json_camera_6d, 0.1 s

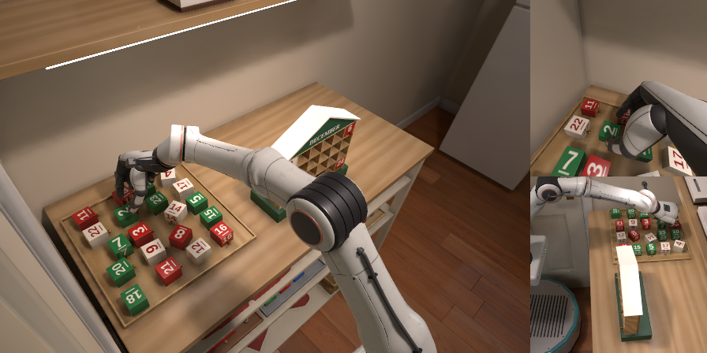R -385 63 991, -38 82 43, -64 -56 52, 32, tips 21 29 177, 22 103 178, 9 62 106, -14 57 94, -31 56 85. Base. Camera 852, 6 -71 -71
{"arm": {"position": [-0.385, 0.063, 0.991], "rotation": [-0.666, 0.079, -0.742, -0.643, -0.563, 0.518], "gripper": 0.032, "thumb": [0.021, 0.029, 0.177], "index": [0.022, 0.103, 0.178], "middle": [0.009, 0.062, 0.106], "ring": [-0.014, 0.057, 0.094], "little": [-0.031, 0.056, 0.085]}, "base": [0.000, 0.000, 0.000]}

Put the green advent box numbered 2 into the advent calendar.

{"arm": {"position": [-0.398, 0.082, 0.999], "rotation": [-0.654, 0.091, -0.751, -0.656, -0.561, 0.504], "gripper": 0.032, "thumb": [0.022, 0.029, 0.177], "index": [0.022, 0.103, 0.178], "middle": [0.009, 0.062, 0.106], "ring": [-0.014, 0.058, 0.094], "little": [-0.029, 0.056, 0.085]}, "base": [0.000, 0.000, 0.000]}
